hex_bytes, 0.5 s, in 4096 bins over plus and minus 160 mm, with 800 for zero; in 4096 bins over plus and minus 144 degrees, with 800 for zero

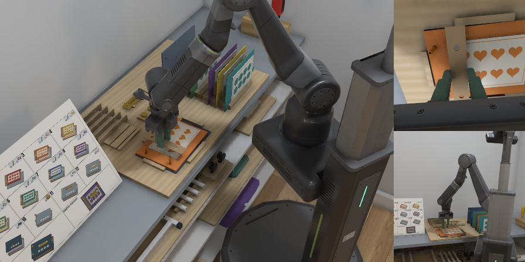R -109 1091 1091, 0 100 0, 52 0 85, 27. Base. Camera 1961, 0 69 72, 100 1 0

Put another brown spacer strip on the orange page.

7CF62B7BE7FE7FD7FDFDC800800800
